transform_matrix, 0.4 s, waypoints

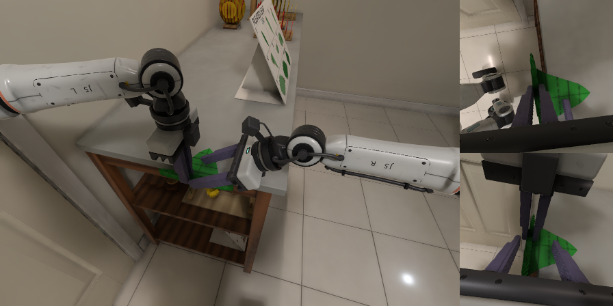R 450 138 17, 9 83 -56, 100 -9 2, 68. L 437 173 9, 0 0 -100, 100 -10 0, 13. Base. Head 10 46. Camera 148 14 407, 69 12 -72, 17 -99 0
right matrix: 0.040 0.996 0.086 0.450 0.556 -0.094 0.826 0.138 0.830 0.015 -0.557 0.017; gripper: 0.068
left matrix: 0.095 0.995 -0.002 0.437 0.995 -0.095 0.002 0.173 0.002 -0.003 -1.000 0.009; gripper: 0.013
base: 0.000 0.000 0.000
head: 0.170 0.799

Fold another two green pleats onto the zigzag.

right matrix: 0.059 0.995 0.076 0.448 0.574 -0.096 0.813 0.136 0.816 -0.004 -0.577 0.006
left matrix: 0.091 0.996 -0.003 0.448 0.996 -0.091 0.001 0.172 0.001 -0.003 -1.000 0.020; gripper: 0.000
